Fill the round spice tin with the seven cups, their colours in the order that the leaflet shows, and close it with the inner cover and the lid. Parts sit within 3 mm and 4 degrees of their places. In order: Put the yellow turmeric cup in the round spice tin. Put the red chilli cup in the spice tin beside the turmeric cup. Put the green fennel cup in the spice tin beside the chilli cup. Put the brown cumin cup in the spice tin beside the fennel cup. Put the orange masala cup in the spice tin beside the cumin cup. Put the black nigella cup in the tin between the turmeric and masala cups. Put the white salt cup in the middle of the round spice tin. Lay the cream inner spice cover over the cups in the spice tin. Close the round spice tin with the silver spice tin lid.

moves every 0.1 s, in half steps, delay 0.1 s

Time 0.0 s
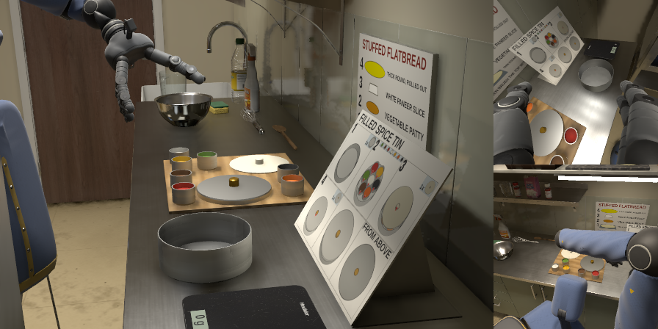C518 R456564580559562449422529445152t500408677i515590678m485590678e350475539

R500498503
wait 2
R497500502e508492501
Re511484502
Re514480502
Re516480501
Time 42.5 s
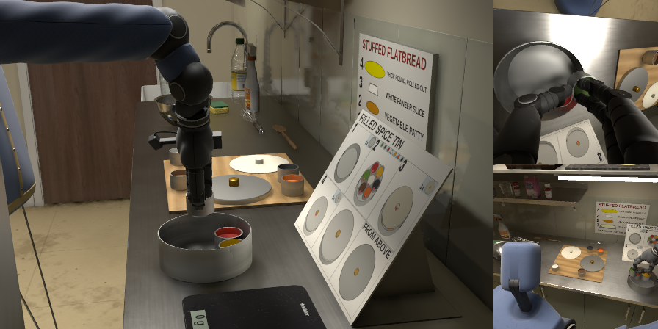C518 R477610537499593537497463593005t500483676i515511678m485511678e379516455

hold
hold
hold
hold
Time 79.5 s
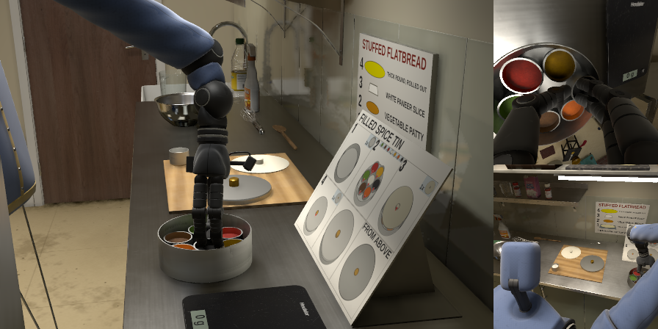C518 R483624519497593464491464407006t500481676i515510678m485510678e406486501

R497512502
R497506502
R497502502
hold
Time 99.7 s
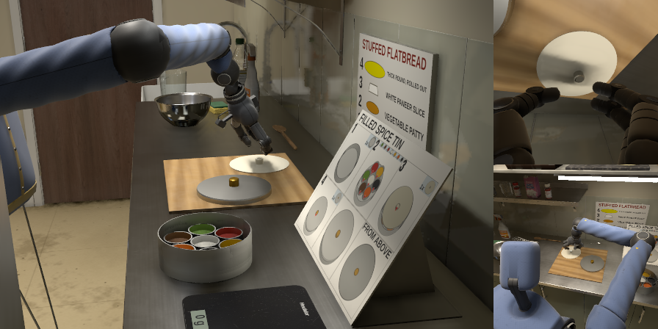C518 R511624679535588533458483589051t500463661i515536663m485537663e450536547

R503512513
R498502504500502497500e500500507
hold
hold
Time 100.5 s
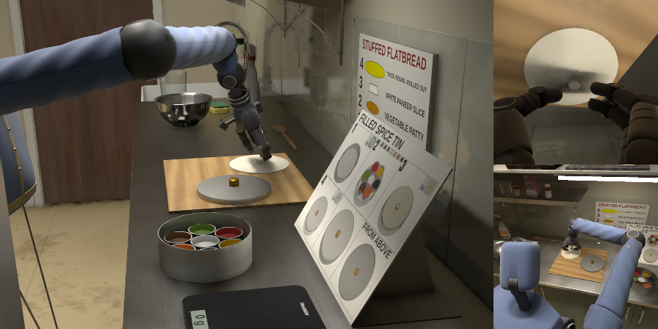C518 R511631680524594525463485592037t500469659i515530661m485530661e451536559

R498522504480498533500t500504499i500495499m500495499e501494600
R498518504481498532500t500509498i500495498m500495498e491472610
R498510504484500525500t500504500i500497500m500497500e484464605
R500504503486500518500i500499500m500499500e484474588
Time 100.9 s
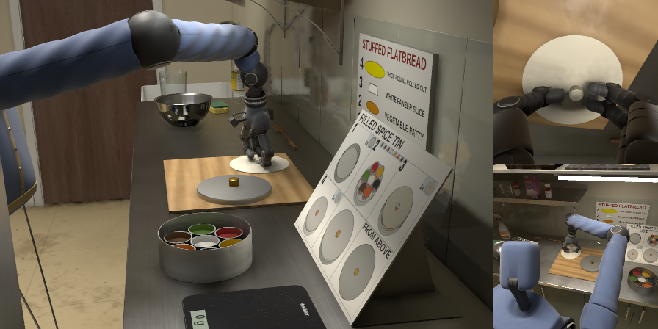C518 R510636680501599512465489593031t500474658i515527660m485527660e449531580

R500500500493500510500t500501499i500497499m500497499
Rt500498500i500499500m500499500
R498500497t500502499i500497499m500497499
Rt500499501i500501501m500501501
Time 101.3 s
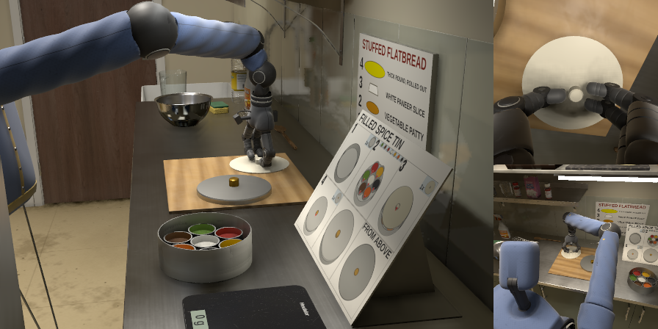C518 R511636680496600509465490593030t500473658i515526659m485525659e448530586

Rt500502500i500498500m500499500
Rt500505498i500496499m500496499
Rt500500501i500499500m500500501
R497498500t500499501i500501501m500501501
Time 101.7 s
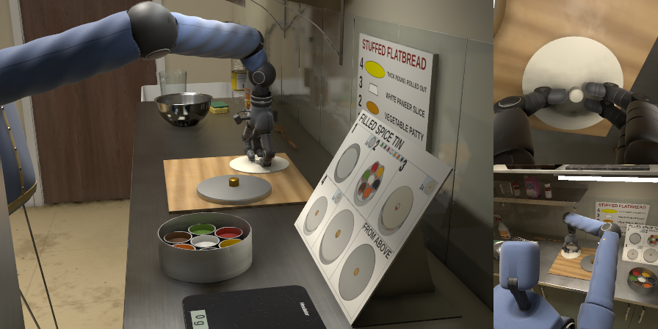C518 R510636680496600509465490593024t500476657i515523659m485523659e448530586

Ri500502501
Rt500499500
Rt500499500
R497498500
Rt500505500i500495500m500495500
hold
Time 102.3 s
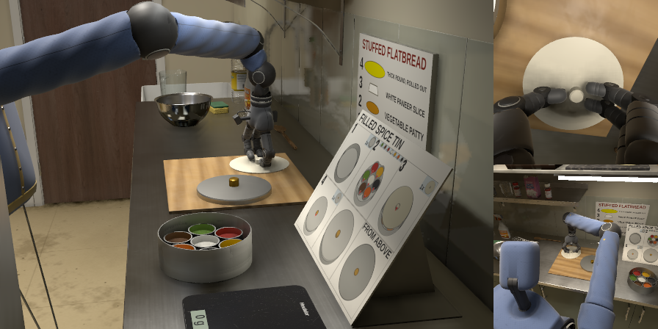C518 R510636680497600509465490593027t500475658i515524660m485524660e448530585

Ri500495500m500495500
Rt500503500i500495500m500495500
Ri500495500m500495500
Rt500503500i500495500m500495500
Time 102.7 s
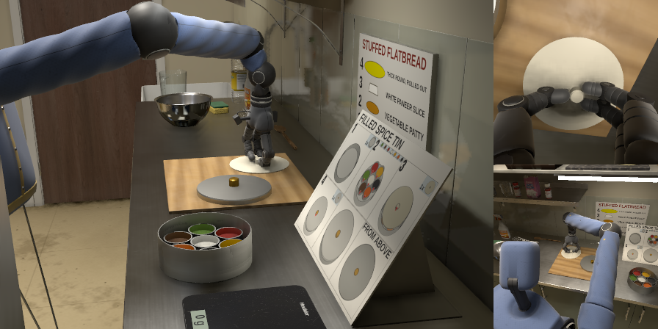C518 R510636680496600509465490593016t500479659i515517660m485518660e448530585

Rt500498500i500495500m500500499
Rt500500499i500499499m500498499
Rt500503498i500498498m500496498
Rt500506497i500498498m500495498
R494492499
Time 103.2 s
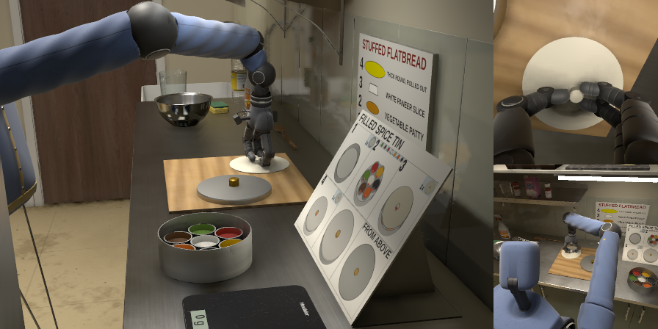C518 R510636680496600509465490593013t500480658i515515660m485516660e448530585

R489480496500500497500t500505498i500497499
R472472483502500496500
R450468468504500492500m500495498e498474418
R434462453506500488500t500505498i500496499e495470391
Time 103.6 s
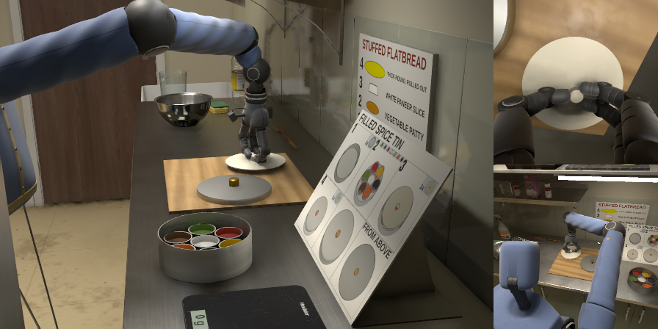C518 R505632676500599510465490593013t500480658i515515660m485517660e448525575

R424454447509500488500t500506498m500494498e490472382
R427452440507496490500t500507497i500495498m500494497e484472387
R436454433505486494500m500493497e478470399
R452462424500472500500
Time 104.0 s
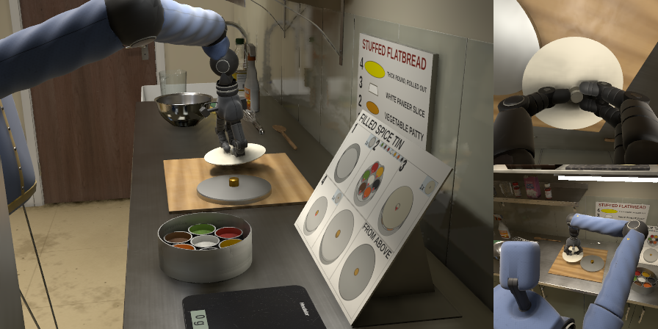C518 R489622663509598516460489591012t500481658i515514660m485517660e444517549

R472472413494458505500
R486482405489448508500
R496488402489442508500e476468458
R498490401490440507500e473468458
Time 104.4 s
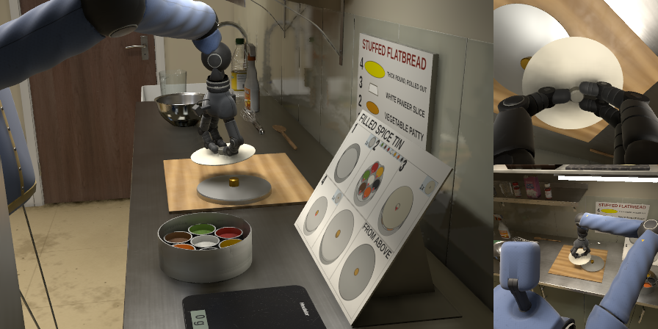C518 R485618642501599512429492570012t500481658i515514660m485516660e438510535

R498492401494440505500e473474455
R498494401495440504500e472476453
R498496398496440501500e470474455
R498498398496440501500e470476457
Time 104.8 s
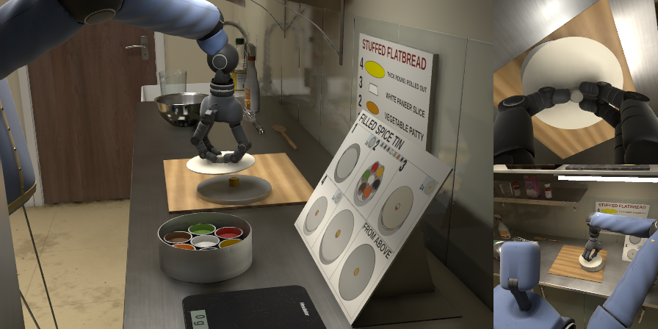C518 R485617618494600508405492531012t500481658i515514660m485516660e431504523

R498496401497440502500e468474461
R496496402497440502500
R496496402496442501500
R496498402496442501500
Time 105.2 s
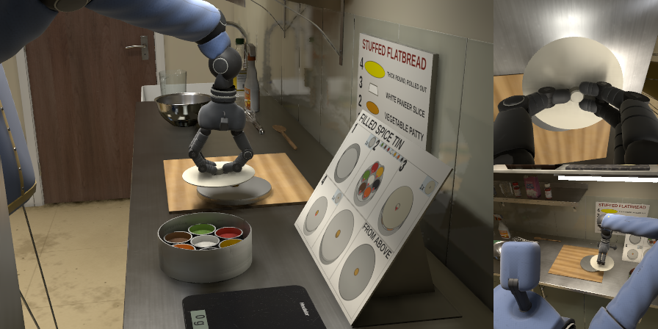C518 R484617596491600503401492486012t500481658i515514660m485516660e423498513

R498496401497440500500e466474468
R496496402497440500500e464472469
R495496401496440498500e464476469
R495498401496440498500e463480468
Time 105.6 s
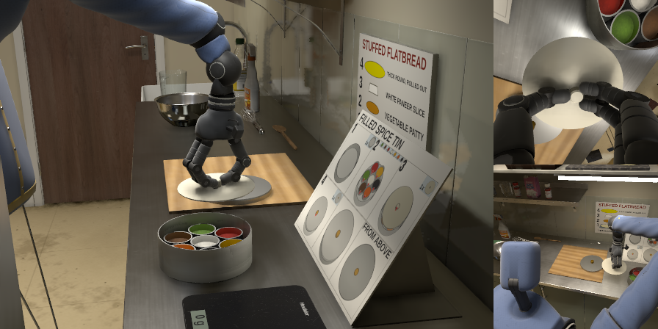C518 R484617573492600497418492443012t500481658i515514660m485516660e414492505

R495496401497440500500e462482466
R496496405497442500500e468502454
R496498412496446498500e473518445
R497500427496456498500
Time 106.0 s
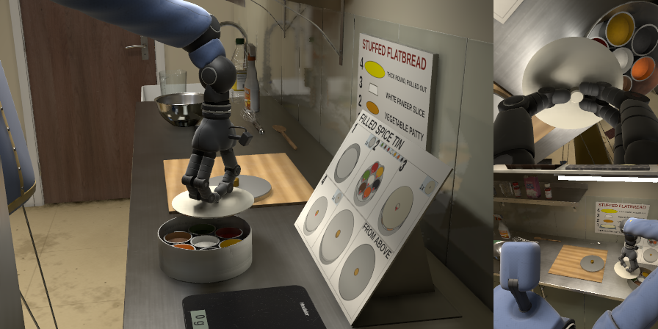C518 R483618551495600493451491413012t500481658i515514660m485516660e405492494

R497502450497470500500
R498502474497482500500
R498500491
R498498501500498500500
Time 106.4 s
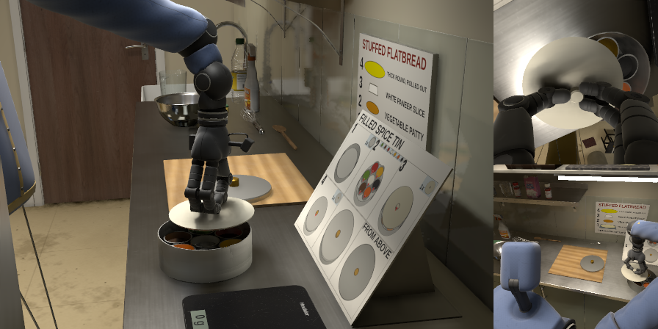C518 R483619543497600491465491407012t500481658i515514660m485516660e402492490

R497496502500500500500
hold
R496498495
R494500479
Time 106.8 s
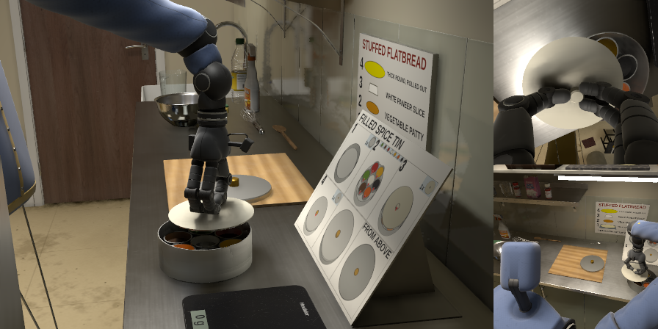C518 R482619542497600491465491407012t500481658i515514660m485516660e402492490

R491502462
R487504447498500501500
R484502447
R488500461
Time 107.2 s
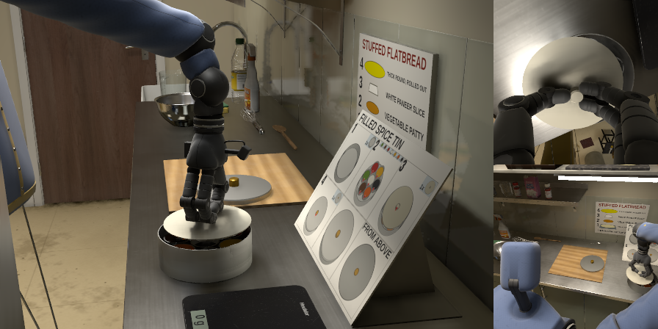C518 R480620531496600491466490407012t500481658i515514660m485516660e397493483

R493500478e493504490
R497502492498498501500e502502499
R498506501e507506500
R498512504e509512498
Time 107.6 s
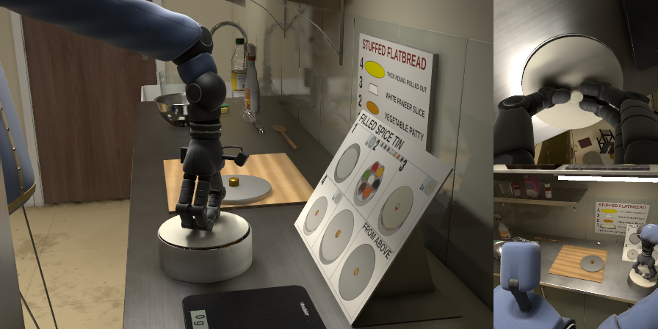C518 R480622528496599491466490406012t500481658i515514660m485516660e397494482

R497516502e510518493
R498518501e510526487
R498516501e511532484
R500512503e509532483
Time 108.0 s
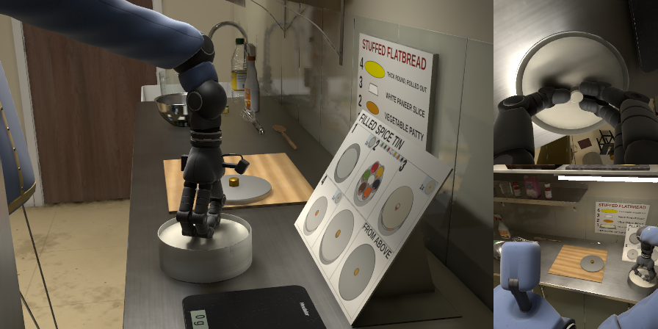C518 R480626528495599491466490406012t500481658i515514660m485516660e398498480

R500506503e507524487
R497504502e504514492
Re502508496
hold
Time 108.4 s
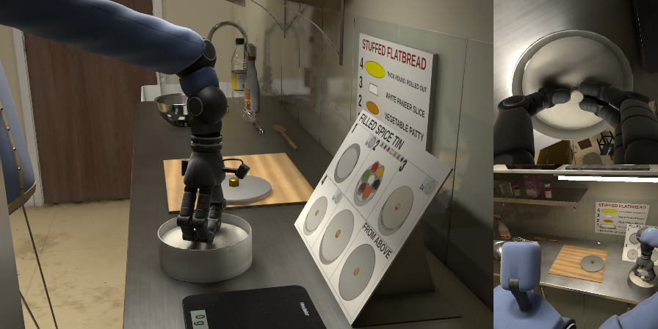C518 R480627528496599491466490406012t500481658i515514660m485516660e399501479

hold
R498496501
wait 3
R498498504t500504499i500497499m500496498
Rt500501500i500499500m500499500
Rt500499500i500501500m500501500
Rt500497500i500503500m500503500
Rt500496500i500504500m500504500
Rt500494500i500509500m500507500
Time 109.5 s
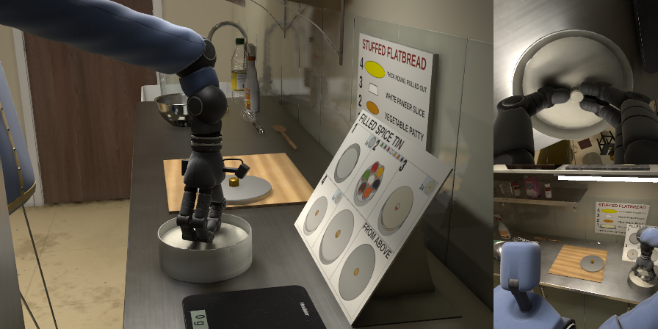C518 R480627528496599491466490406016t500479658i515516660m485519661e399501479

Rt500492501i500510500m500507500
Rt500492501i500507500
Rt500493501i500503500m500502499
hold
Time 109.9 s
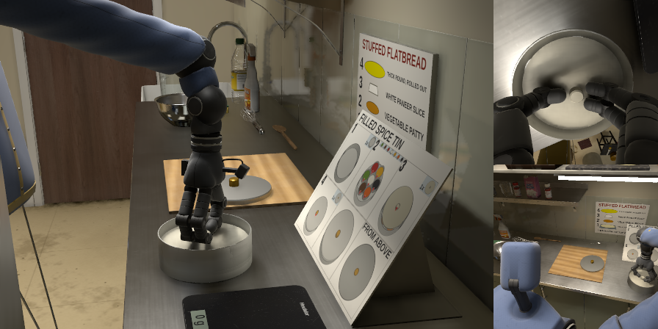C518 R480627528496599491466490406031t500471658i515526660m485526661e399501479

R498492501
R498474501
R498452507502500499500t500502500
R499430518501500494500t500505500
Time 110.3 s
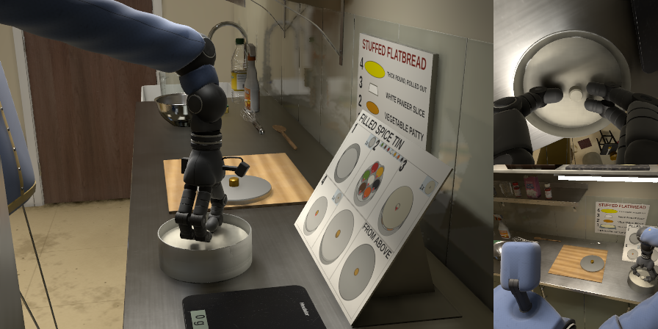C518 R480624528496599491466490406035t500468659i515526660m485526660e397499478

R501428537500500490500
R508452570500500480500e490478510
R512482594501500472500e500490507
R514498605503498468500e509502506
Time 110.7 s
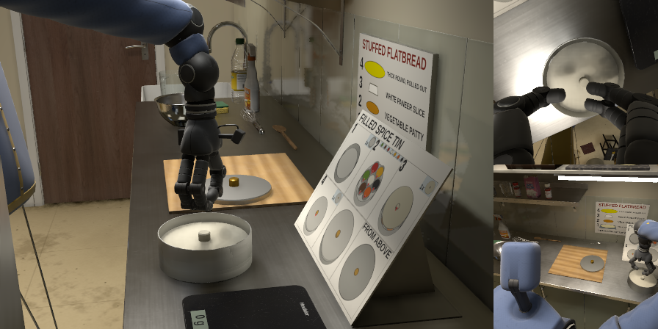C518 R481612539508599491466495406030t500473659i515526660m485526660e395493481

R514506605506498468500e516508508
R512508604508498471500e524510515
R513508606509498476500e530510520
R513510606509498478500e536512528
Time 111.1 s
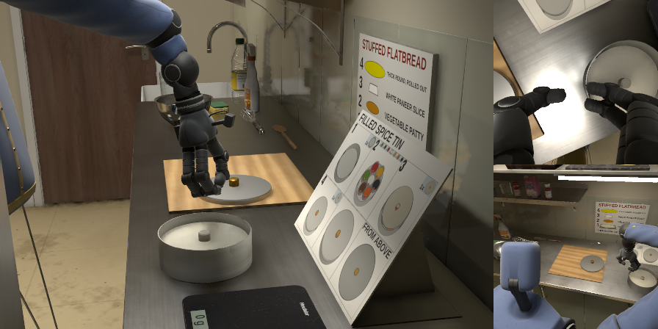C518 R485613562529595495466505406030t500473659i515526660m485526660e400493486

R513510606510498480500e541512534
R513508606511498484500e544510542
R513508606509498488500e549510551
R514510605507498492500e550512560
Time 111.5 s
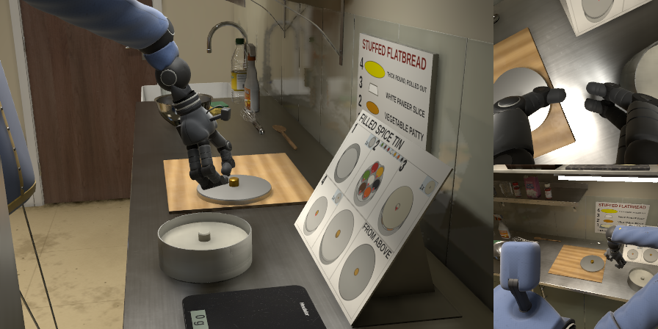C518 R489615585541591501469515406030t500473659i515526660m485526660e410493498

R516508606506498495500e550510565
R514508607506498498500e550510572
R512510604e550510575
R510514596501500502500e548514576
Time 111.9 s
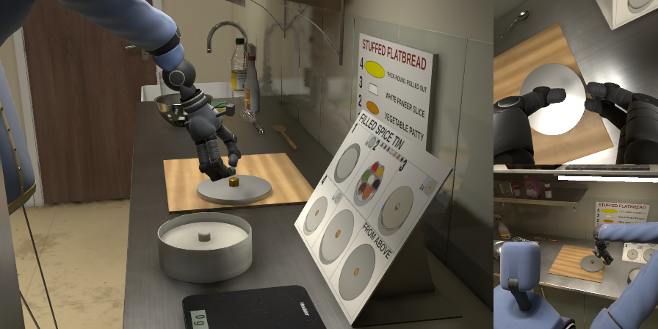C518 R492618609543590505470520407030t500473659i515526660m485526660e421494516

R509518581502500503500e540518565
R507520555501500502500
R502518529
R498508511
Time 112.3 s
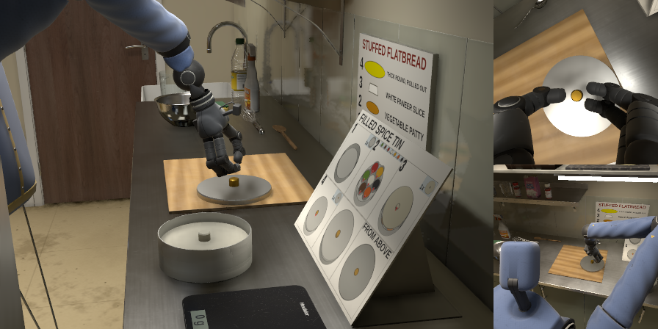C518 R494622624541591505469519407030t500473659i515526660m485526660e428497528

R498500504
hold
hold
hold
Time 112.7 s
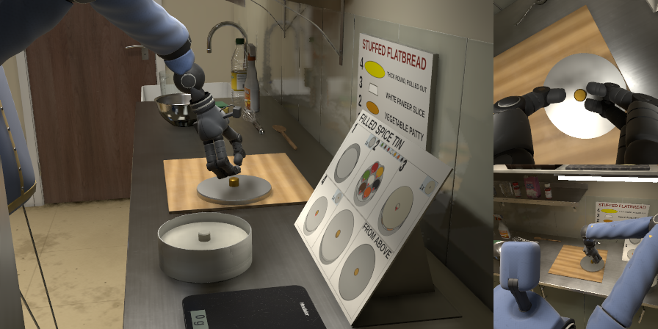C518 R494623625542591505469520407030t500473659i515526660m485526660e428497528

R497510502497500512500
R494522502492502526500
R497526502489502531500
R498526504488502534500
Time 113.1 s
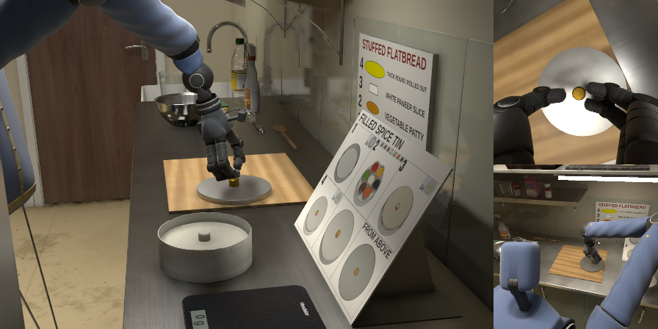C518 R493628624527596501466510406030t500473659i515526660m485526660e431499533

R498522504488502537500
R500516503487502535500
R500512503490500530500
R497508502493500520500
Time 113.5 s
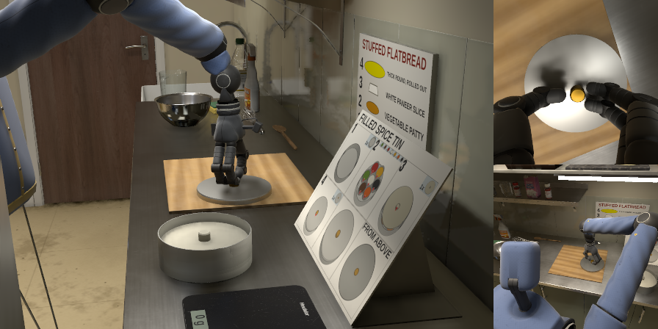C518 R493632624501600492465493406030t500473659i515526660m485526660e437504545

R498502501496502511500
hold
hold
hold
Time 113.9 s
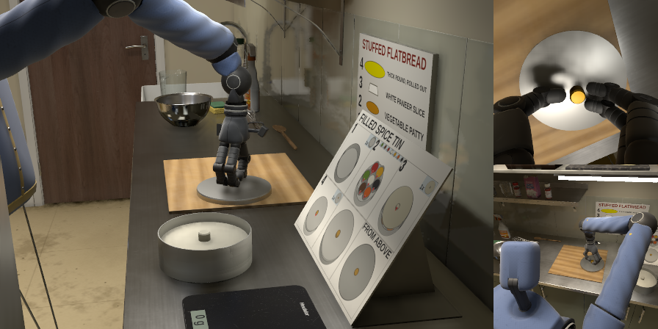C518 R493633624496599491465490407030t500473659i515526660m485526660e438505548

hold
hold
hold
R500498503
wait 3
Rt500504500i500495500m500495500
hold
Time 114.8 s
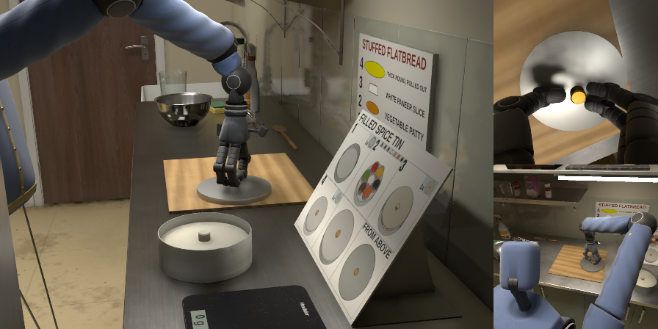C518 R493633624496599491465490407028t500474659i515525660m485525660e438505549

Rt500504500i500495500m500495500
Rt500503500i500495500m500495500
Rt500503500i500495500m500499500
Rt500503500i500495500m500501500
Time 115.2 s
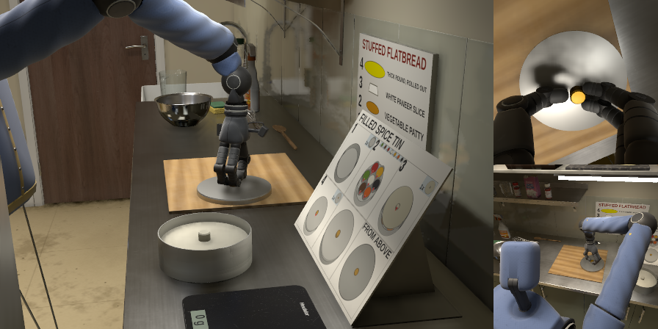C518 R493633624496599491465490407018t500478659i515519660m485520660e438505549

Rt500504500i500500499
Rt500502498i500498498m500497499
Rt500504496i500495497m500493498
Rt500507495i500491496m500491497
R498490501t500505497i500494498m500495498
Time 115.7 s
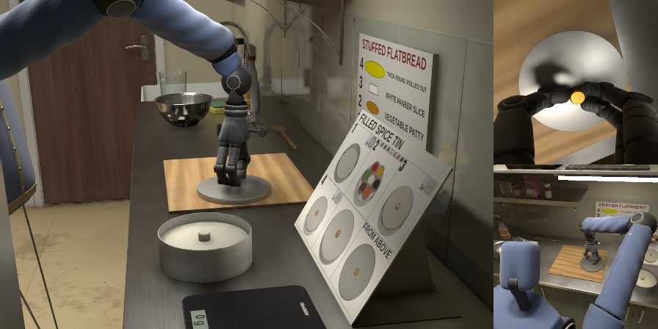C518 R493633624496599491465490407015t500480658i515517659m485518659e438505549

R497478502
R491464492
R481452475e479468476
R470450455t500506497i500494497m500495498e470464455
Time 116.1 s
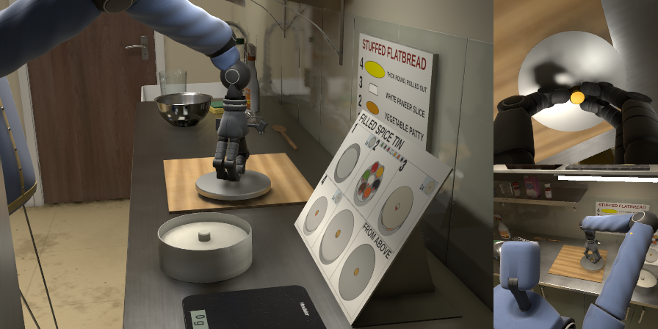C518 R491627622496599491465490407015t500480658i515517660m485518660e435500545

R461454436t500507497i500493497m500494498
R461460422t500508496
R470462415m500494497
R482470411t500509496i500492497m500493497
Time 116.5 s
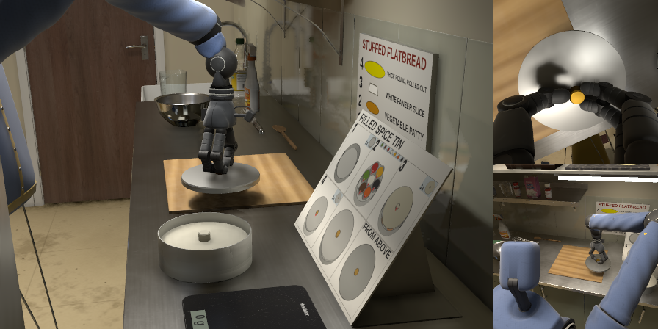C518 R484618605497600491465490407014t500480658i515517660m485518660e426493528

R492476408e465486434
R496484405e464490437
R496488405e466496435
R496490405e467500437
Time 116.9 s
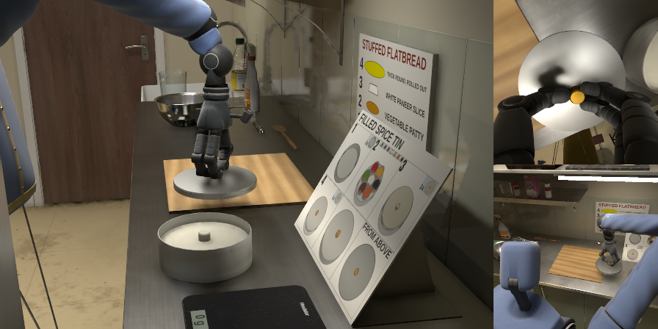C518 R483615583497600491465490407014t500480659i515517661m485518660e417491513

R497492404e466504438
R497494404e465506441
R497494404e465506441
R497496407e467506447
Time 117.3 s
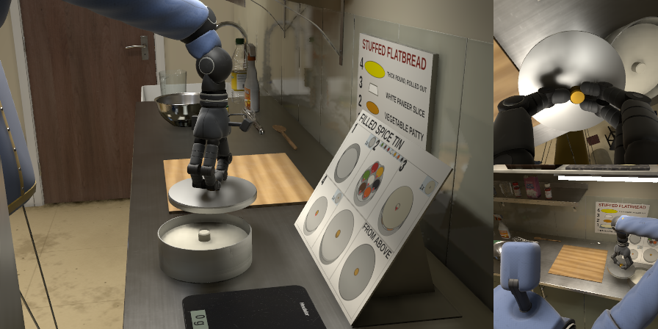C518 R482614561496600491465490407014t500480659i515517661m485518660e409491498

R496498415e469508453
R496500432e476510463
R498502454e486508475
R498502474
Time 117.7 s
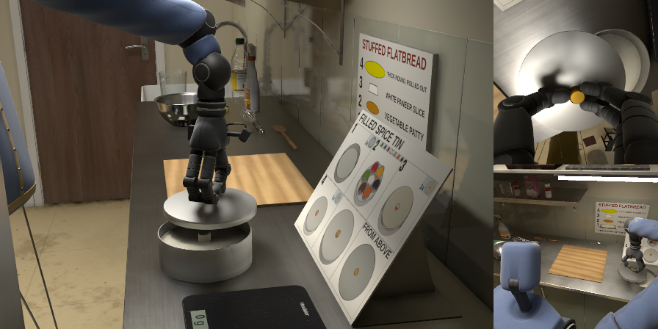C518 R482615545496600491465490407014t500480659i515517661m485518660e403493489

R500498493
hold
hold
hold
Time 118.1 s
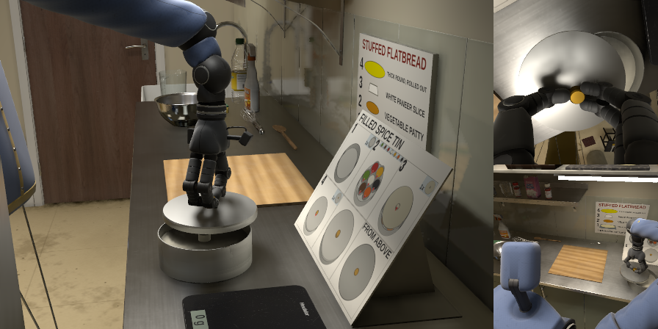C518 R482615543496599490465490407014t500480659i515517661m485518660e402493489

hold
hold
R497494502i500491495m500492496
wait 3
R497498487
